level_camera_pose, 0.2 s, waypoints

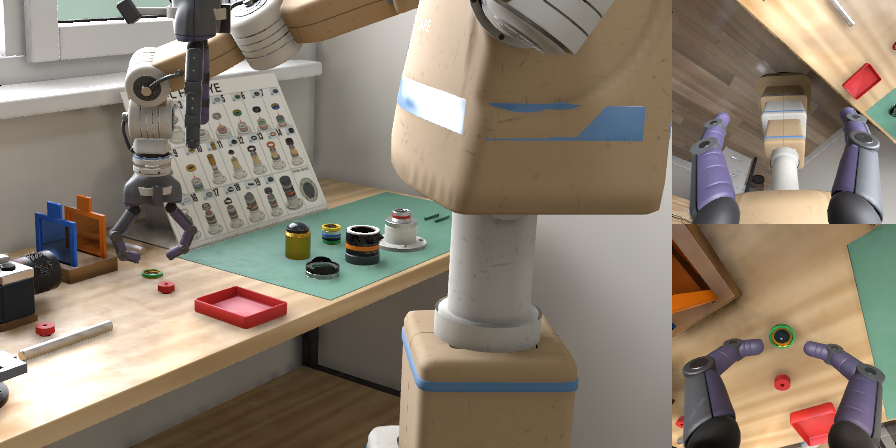R -280 522 1643, 0 100 0, 93 0 38, 42, tips 0 -30 130, 0 29 131. L -150 212 1186, 0 100 0, -5 0 100, 126, tips 0 75 146, 0 -74 147. Base. Camera 546, 1 26 96, 100 -3 0
R430631661500600500593500538042t500500500i500500500 L463553547500600500495500600126t500500500i500500500 B500500500

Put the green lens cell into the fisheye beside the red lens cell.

R430632660500600500593500537042 L463553546500600500495500600126
